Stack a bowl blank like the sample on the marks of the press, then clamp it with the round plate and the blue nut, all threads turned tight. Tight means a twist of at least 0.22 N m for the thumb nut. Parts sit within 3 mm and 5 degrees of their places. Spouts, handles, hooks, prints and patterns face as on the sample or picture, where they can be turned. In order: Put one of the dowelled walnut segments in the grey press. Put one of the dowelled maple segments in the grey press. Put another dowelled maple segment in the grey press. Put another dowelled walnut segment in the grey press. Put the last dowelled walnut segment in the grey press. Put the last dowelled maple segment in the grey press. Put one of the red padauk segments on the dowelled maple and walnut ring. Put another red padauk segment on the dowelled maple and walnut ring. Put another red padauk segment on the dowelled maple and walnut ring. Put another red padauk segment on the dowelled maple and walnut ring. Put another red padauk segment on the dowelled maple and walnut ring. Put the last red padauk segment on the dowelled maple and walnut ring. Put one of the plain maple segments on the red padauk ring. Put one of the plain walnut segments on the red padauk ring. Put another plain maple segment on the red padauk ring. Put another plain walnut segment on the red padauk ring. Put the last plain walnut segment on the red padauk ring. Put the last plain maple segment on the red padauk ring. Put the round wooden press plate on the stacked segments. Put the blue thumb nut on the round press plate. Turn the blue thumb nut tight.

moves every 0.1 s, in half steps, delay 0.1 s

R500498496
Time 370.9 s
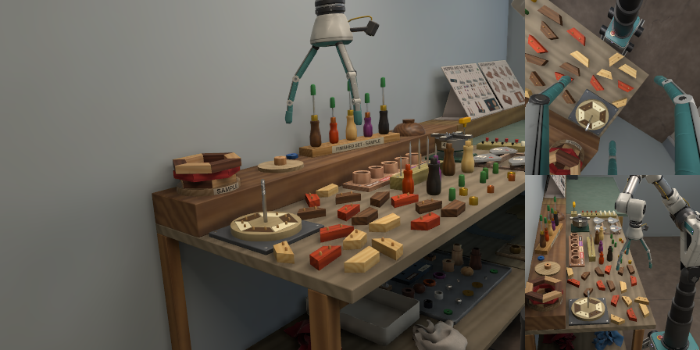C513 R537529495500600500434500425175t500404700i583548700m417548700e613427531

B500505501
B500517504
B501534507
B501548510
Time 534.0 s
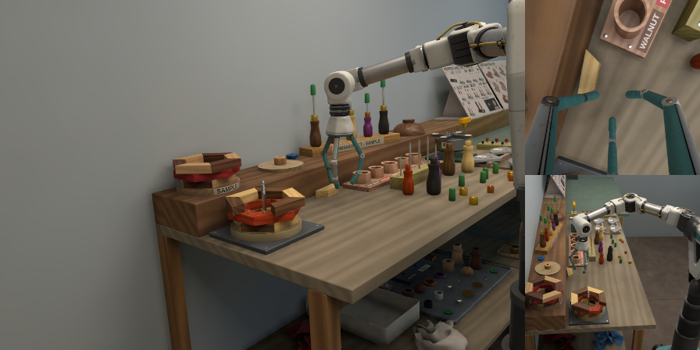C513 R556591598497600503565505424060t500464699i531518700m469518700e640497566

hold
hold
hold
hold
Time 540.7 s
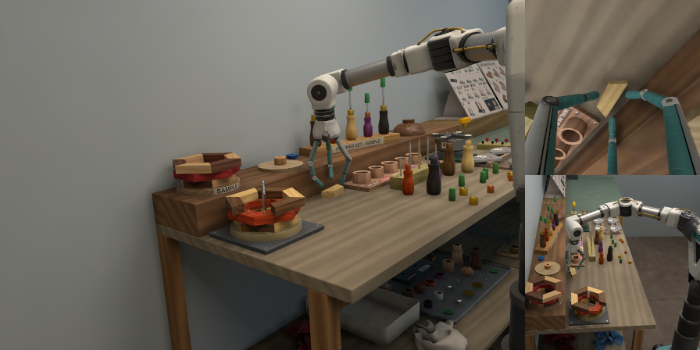C513 R548592609507599515421496562059t500464699i531518700m469518700e624499565

hold
hold
R500514498500508500500
R498530500500514500500
R498542500
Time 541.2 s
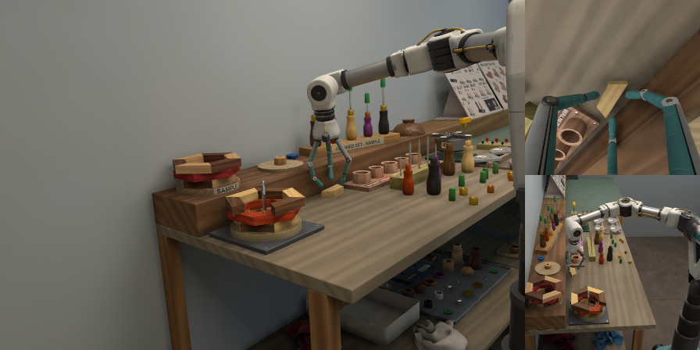C513 R548595609507599514424496565059t500464699i531518700m469518700e623500565

R498540498
R500526496
R502512496
hold
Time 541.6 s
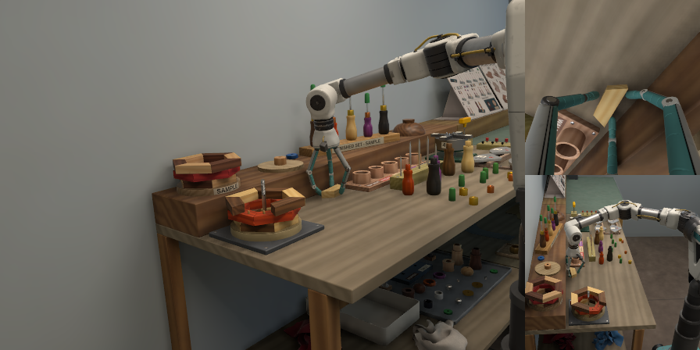C513 R548600609508599514425496566059t500464699i531518700m469518700e622502565

hold
hold
Rt500504501i495497500m505497500
hold
Rt500505500i495497500m505497500
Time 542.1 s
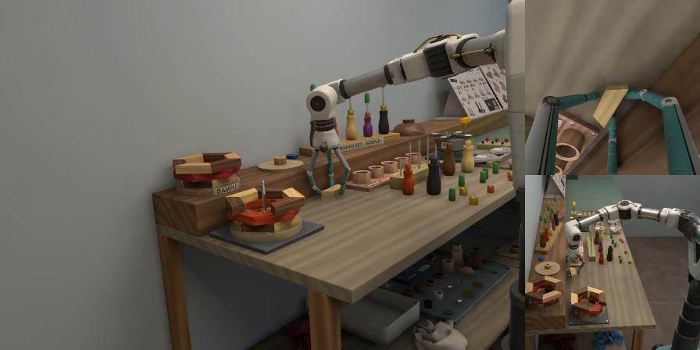C513 R548600609508599514425496566051t500467700i527516700m473516700e622502565

Rt500506500i495497500m505497500
Rt500506500i495497500m505497500
Rt500500499i499500500m505497500
Rt500500499m505496499
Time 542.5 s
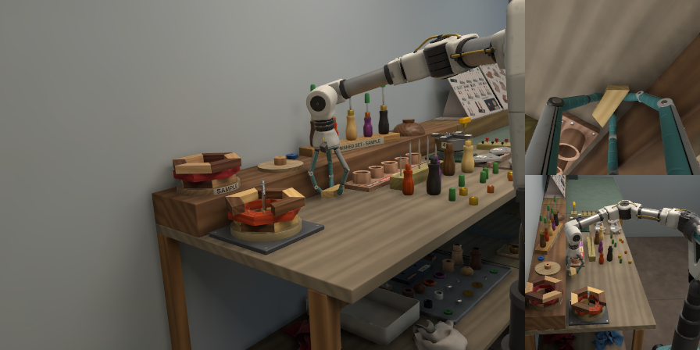C513 R548600609508599514425496566044t500470700i523515700m477514700e622502565

Rm505496499
Rt500507499i494496498
Rt500511498i489493497m507494498
hold
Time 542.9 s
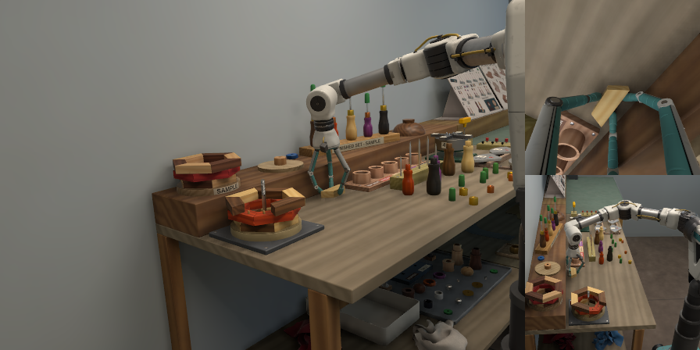C513 R548600609508599514425496566038t500470699i519514699m481513700e622502565

Ri496494499m506493497
R500494498t500509498i500494499
R500490498m503492498
R500478494500504500500
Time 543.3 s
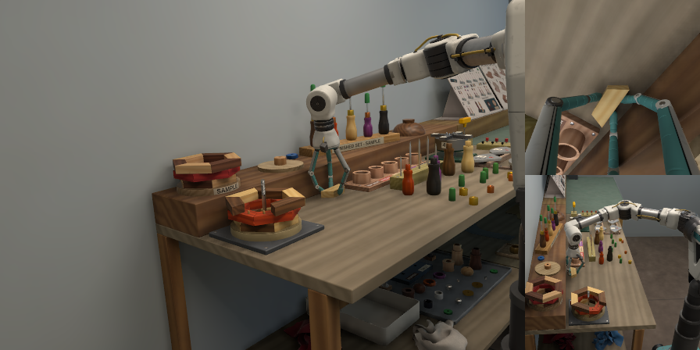C513 R548599610508599514425496566036t500470700i518513698m483513699e622502565

R500462490500506500500i495495498m505494498
R499450470500526500500
R495448442500556500500e498472498
R490454410500586500500e486474498
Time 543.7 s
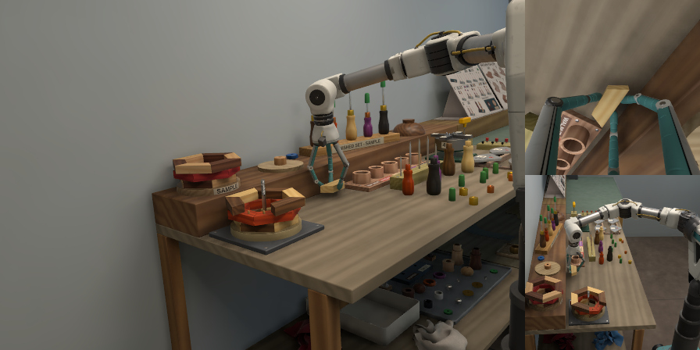C513 R548593606509599513434496575035t500470699i517513698m484513698e623499565

R484456392500608500500e480478496
R482460382500618500500e478484496
R478458382500624500500e480484494
R474458384500626500500
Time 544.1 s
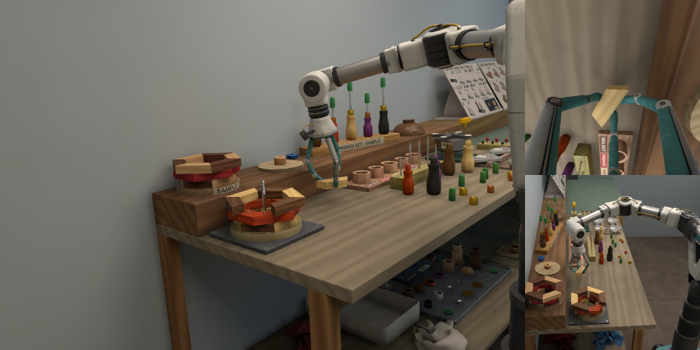C513 R545586586515599504499496600035t500470699i517513698m484513698e620495564

R470458387500626500500i498494499m503493498
R468460389500628498500
R466460391498628500500
R462458393498628500500
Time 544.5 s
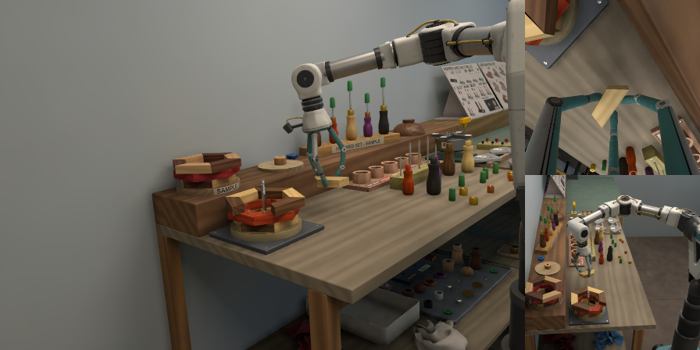C513 R539580567514599493564496576035t500470699i517513698m484513698e617493563

R458458395498628500500e492488498
R454458395500626500500
R450458397500628500500
R446460399500628500500
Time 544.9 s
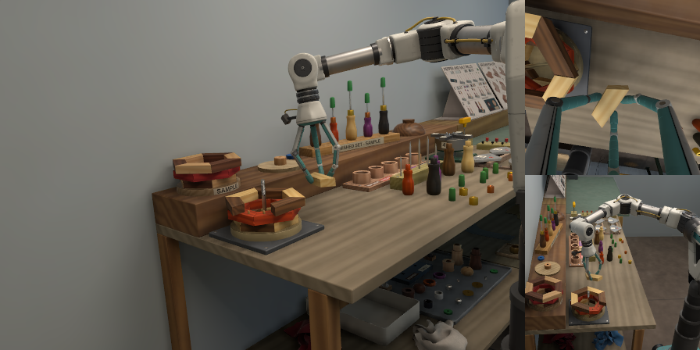C513 R532574552508599486597496525035t500470699i517513698m484513698e616491563

R442466401498628500500
R438474401498628500500e476478490
R432480403498628500500
R428480403500628500500
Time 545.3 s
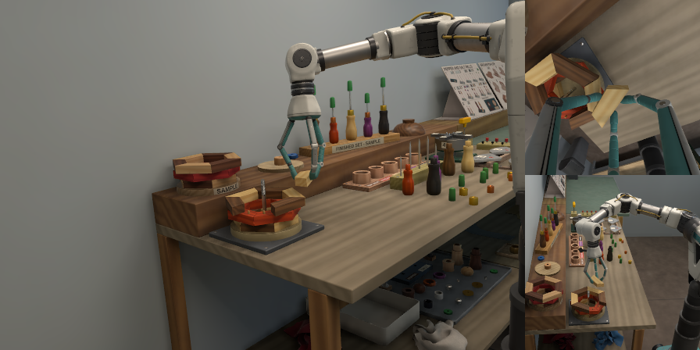C513 R522570537496599485589496455035t500470699i517513698m484513698e612487561

R424482405500628500500
R418484407500628500500
R412488412500628502500i498493499m502492499
R410498414500624502500
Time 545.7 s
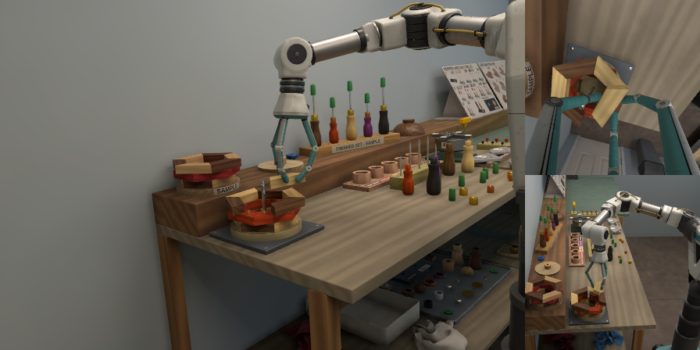C513 R508568522488599491538496408035t500470700i517512698m484512698e600481556

R413510420500618502500e403468440
R423522433498602502500
R437528449500580502500
R457526467500554502500
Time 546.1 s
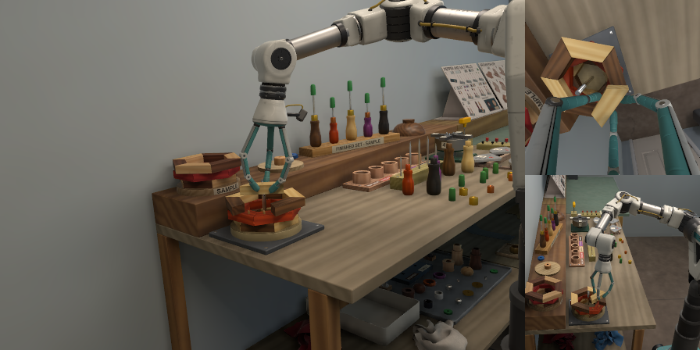C513 R495570512484599500479496402035t500470700i517512698m484512698e585477547

R478516480
hold
hold
hold
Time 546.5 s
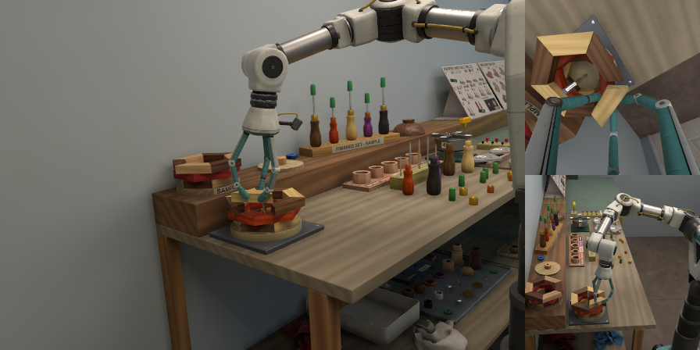C513 R492573510484599502467496406035t500470700i517512698m484512698e582477544

R502498496500500500500
Ri499494500
R500508496502494498500
R500518498506488496500
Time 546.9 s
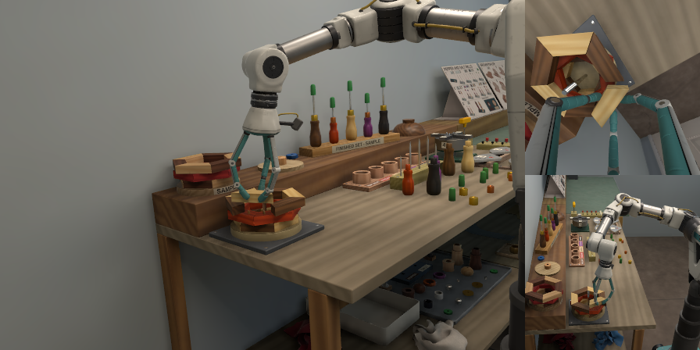C513 R492573510484599502468496405035t500470700i517512699m484512698e582478544

R500528500506488496500
R502528502
R502522502
R502518502
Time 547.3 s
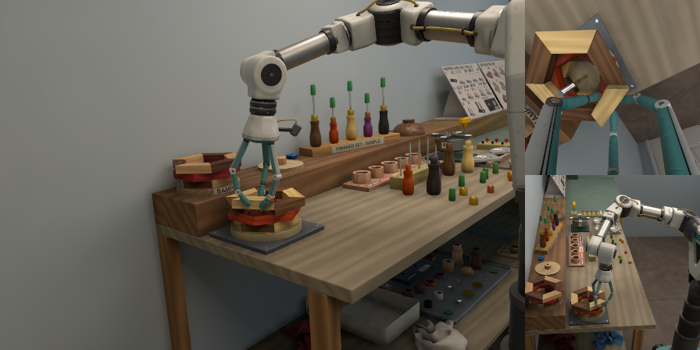C513 R492578510486599503473499404035t500470700i517512699m484512698e580480543

R500520500
R500524498
R500520496
hold
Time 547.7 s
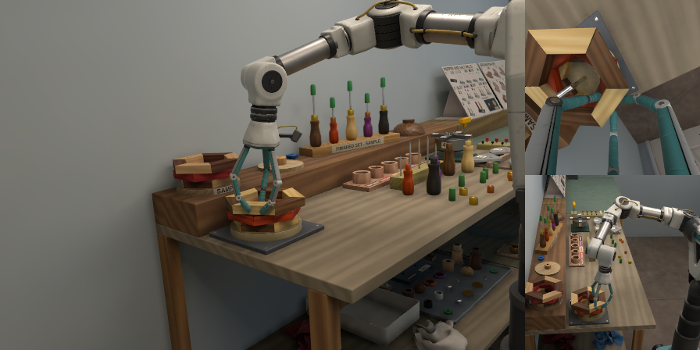C513 R492581510485599503473499404035t500470699i517512699m484512698e580482543

Ri499493499m501493499
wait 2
Rt500505499i500497499m500496499
R502500498t500501500i500501500m501500500
Rt500499500i501501500m499500500
R502494498t500498500i502501500m498501500
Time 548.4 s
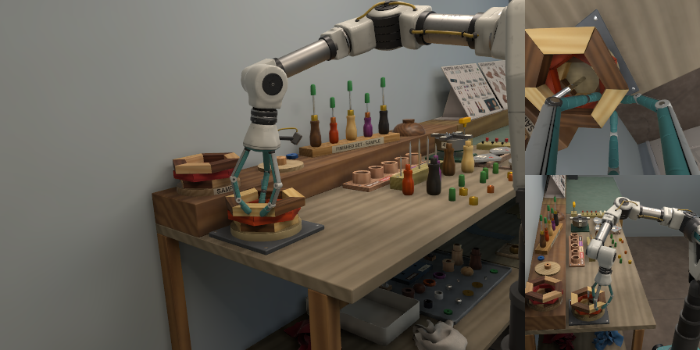C513 R492582510485599503473499404037t500468700i517514699m483513698e579482543

R502474498t500498500i503500500m497500500
R502450500t500498500i503501500m497501500
R510422516500502500500t500495500i510504501m490504501
R523406538500504498500t500497500i510504501m490504501
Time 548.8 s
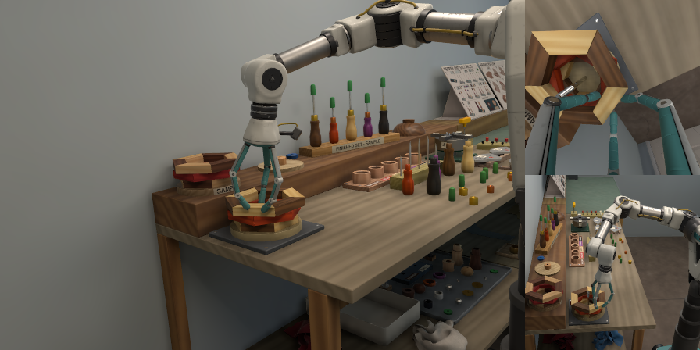C513 R492576511485599503473499404046t500465700i522515699m479515699e581479544

R543406571500506498500t500500499m492502501
R560420599498508496500t500502500i503500500
R572448621498510494500
R578472633498512494500e591496548
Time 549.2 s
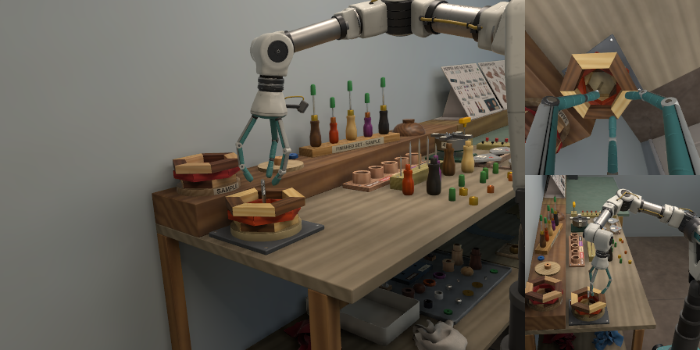C513 R502562528487599503468499405056t500465700i530517700m471517700e593474551

R580490637498512492500
R582498639500512494500
R582500639500512494500
R582502639500512494500
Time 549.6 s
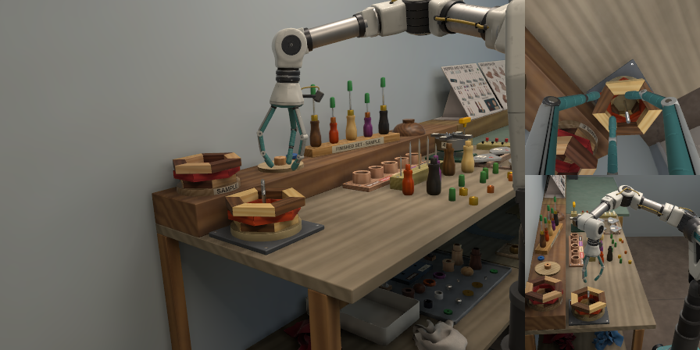C513 R514562548490600503462499407056t500465700i530517700m471517700e608475558

R582504637498512492500
R582504639498512492500
R582504639498512492500e558516517
R582504639500512494500
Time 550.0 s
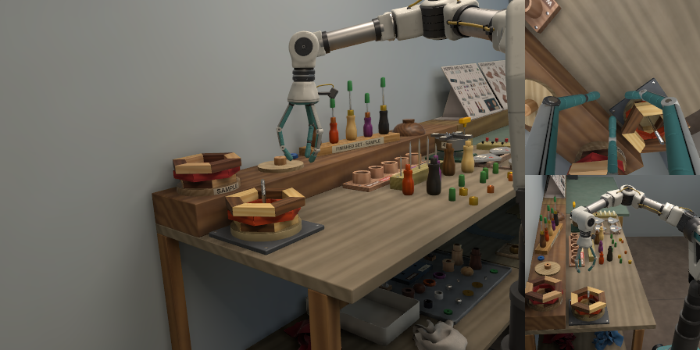C513 R529563574495600501455499411056t500465700i530517700m471517700e620478562

R580504637500512494500
R580502637500512494500
R578502631498512494500
R572502621498510494500
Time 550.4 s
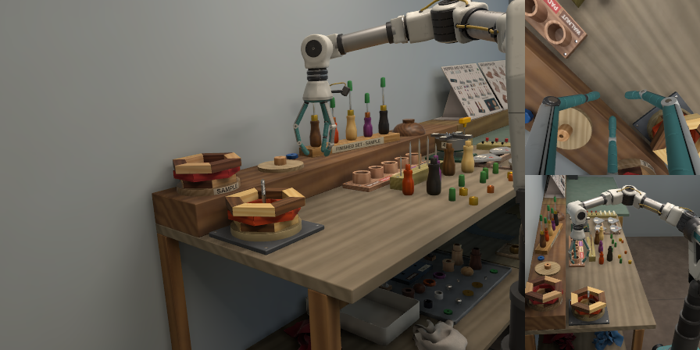C513 R541564594498600501450499413056t500465700i530517700m471517700e626481564

R560502599500508496500
R545500575500506496500
R529498544
hold
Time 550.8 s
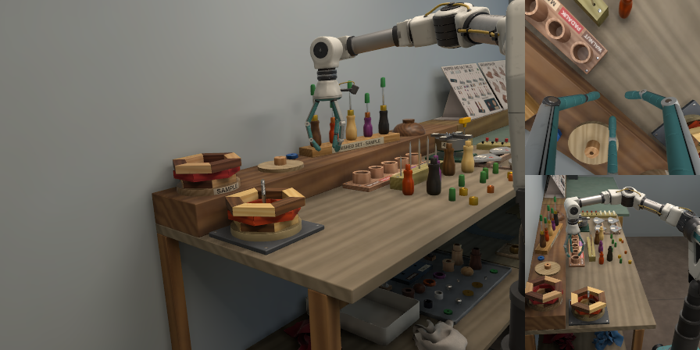C513 R550565609500600499447499415056t500465700i530517700m471517700e627484564

hold
hold
hold
B500499501
B504492510
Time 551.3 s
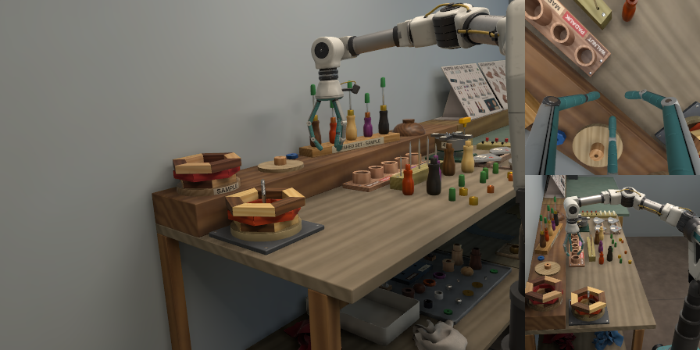C513 R550565610500600500446500416056t500465700i530517700m471517700e627484564

B511479525
B519464542
B525454554
B527450559
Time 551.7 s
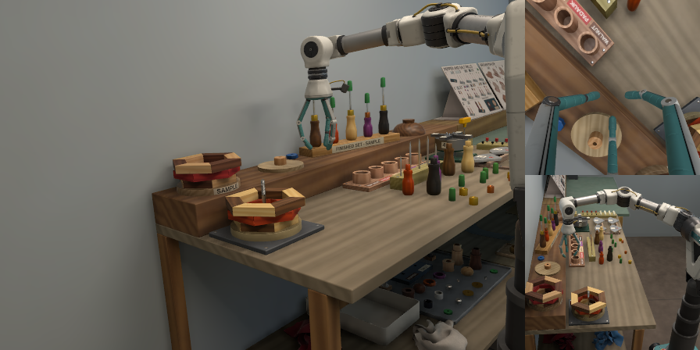C513 R533564614501600500456500410056t500465700i530517700m471517700e615484579

B526452557
R502496498 B522461548
B515474533
B507490516
